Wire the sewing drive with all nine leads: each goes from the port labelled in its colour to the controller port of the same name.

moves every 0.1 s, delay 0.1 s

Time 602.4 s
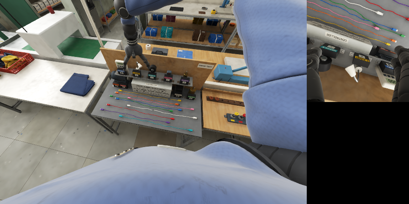C559 R468630403499600500400499493152t500408677i515590678m485590678e566507372

R499499499
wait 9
B499502499
B498509497
B496517494
B493525491
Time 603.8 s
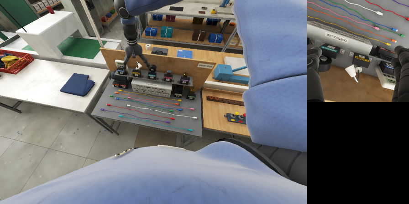C559 R467630403499600500400499493152t500408677i515590678m485590678e564507371

B491533489
B489541486
B488547483
B487552481
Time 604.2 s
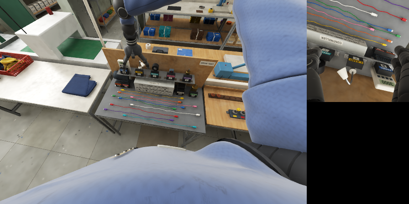C559 R466630403499600500400499493152t500408677i515590678m485590678e564507371

B485558480
B484562479
B484564478
B484566477
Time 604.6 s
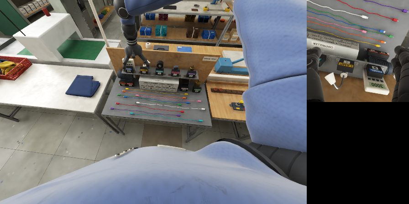C559 R467630403499600500400499493152t500408677i515590678m485590678e565507372

B483566477
B483565477
B484564477
B485562478
